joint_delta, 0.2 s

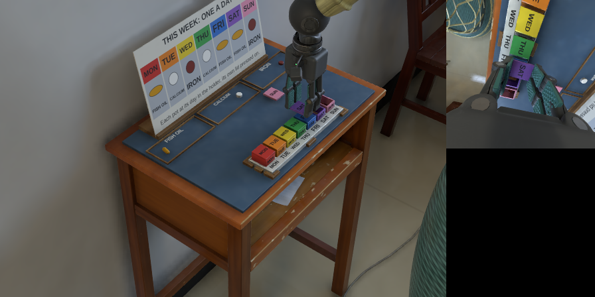R joints 155 15 22 120 -31 -46 -55, 609 -129 876, 0 0 -100, 100 6 0, 39. Torso joints 424. Camera -178 977 1929, 51 -55 -66, -74 -68 -1

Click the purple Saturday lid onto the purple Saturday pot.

R508508488514492503497492
